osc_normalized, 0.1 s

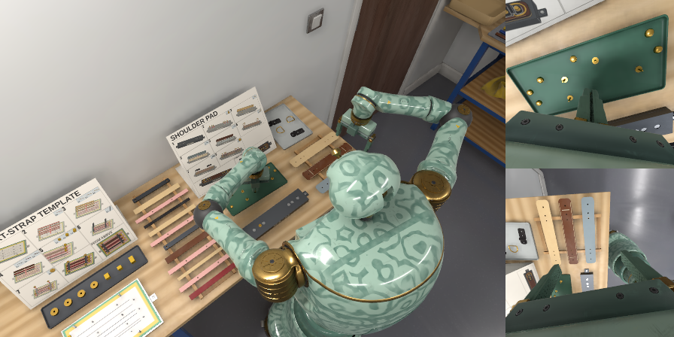R 394 -284 245, 0 0 -100, -94 -34 0, 110. L 496 74 38, 0 1 -100, -40 -92 -1, 2. Base. Camera -149 390 1277, 50 -24 -84, -47 -88 -3

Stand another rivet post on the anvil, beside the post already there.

[0.000, 0.000, 0.000, 0.000, 0.000, 0.000, -1.00, -0.051, 0.017, 0.073, 0.009, 0.029, -0.027, 1.00, 0.000, 0.000, 0.000]
